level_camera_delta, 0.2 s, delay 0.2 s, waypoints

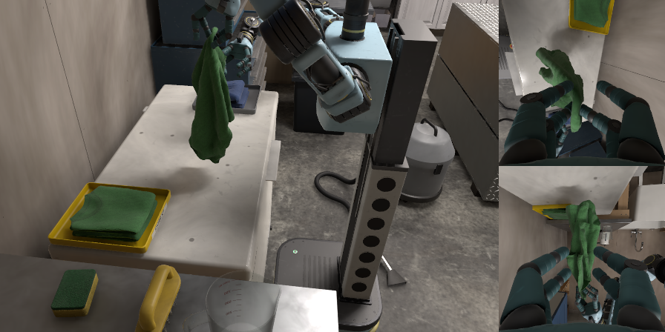R -52 513 1256, -26 31 -92, 96 3 -27, 33, tips 19 -25 131, 19 24 131, -19 24 131, -19 -25 131. L -103 343 1045, -41 91 5, -91 -42 3, 31, tips 19 28 131, 19 -19 131, -19 -13 132, -19 1 125. Base. Camera 764, 1 59 81, 100 -1 0

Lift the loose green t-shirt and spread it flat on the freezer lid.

R505478462476506506501t500500500i500500500m500500500r500500500 L500500500500500501501t500500500i500500499m500514494r500494496 B500500500
